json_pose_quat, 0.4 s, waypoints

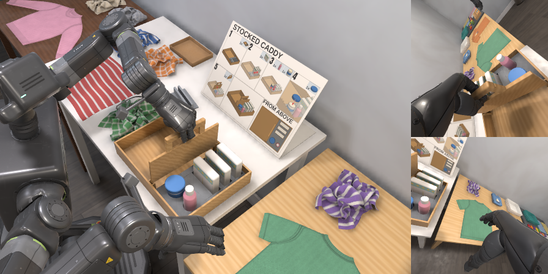R 359 -403 1076, 0 0 -100, 100 0 0, 96, tips 15 -12 123, 21 106 124, 4 106 125, -13 107 122, -28 104 102. L 452 -58 1022, 27 12 -96, -50 87 -3, 0, tips 17 -46 121, 25 -51 126, 7 -45 121, -10 -43 55, -22 -42 51. Base. Camera 281 -717 1805, 22 62 -76, 94 -33 1
{"right": {"position": [0.359, -0.403, 1.076], "rotation": [0.001, -0.707, -0.707, 0.000], "gripper": 0.096, "thumb": [0.015, -0.012, 0.123], "index": [0.021, 0.106, 0.124], "middle": [0.004, 0.106, 0.125], "ring": [-0.013, 0.107, 0.122], "little": [-0.028, 0.104, 0.102]}, "left": {"position": [0.452, -0.058, 1.022], "rotation": [0.147, -0.259, 0.954, 0.022], "gripper": 0.000, "thumb": [0.017, -0.046, 0.121], "index": [0.025, -0.051, 0.126], "middle": [0.007, -0.045, 0.121], "ring": [-0.010, -0.043, 0.055], "little": [-0.022, -0.042, 0.051]}, "base": [0.000, 0.000, 0.000]}

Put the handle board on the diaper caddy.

{"right": {"position": [0.360, -0.403, 1.076], "rotation": [0.000, -0.707, -0.707, 0.000]}, "left": {"position": [0.450, -0.059, 1.017], "rotation": [0.159, -0.259, 0.953, 0.022], "thumb": [0.019, -0.066, 0.112], "index": [0.018, -0.031, 0.116], "middle": [0.005, -0.039, 0.117], "ring": [-0.010, -0.043, 0.056]}}
